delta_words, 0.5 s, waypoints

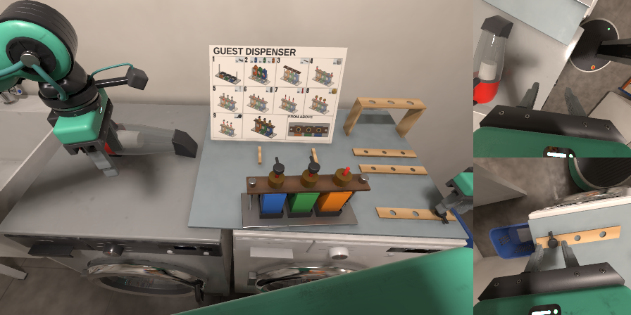R 543 509 267, -1 100 -1, -100 -1 2, 38. L -233 318 273, 0 100 0, 22 0 -97, 54. Base. Camera 569, 0 76 65, 100 0 0

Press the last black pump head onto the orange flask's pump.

R left 1 down 9 away 3 cw 1 L right 0 tipaway 0 B500500500
